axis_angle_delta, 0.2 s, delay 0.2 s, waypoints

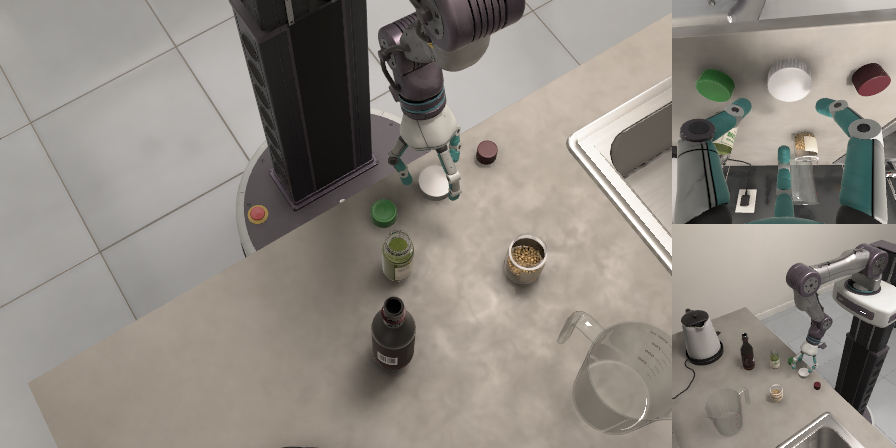R 341 -19 61, 37 -3 -93, 52 83 19, 71, tips 0 -43 123, 36 21 123, -36 21 123. Camera 780 -379 1195, -37 16 -92, 52 85 -6

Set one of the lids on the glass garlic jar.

position: 0.0 0.7 -0.4; rotation: -0.06 0.07 1.00 0.5; gripper: 7.1; thumb: 0.0 0.1 0.0; index: 0.0 0.0 0.0; middle: 0.0 0.0 0.0
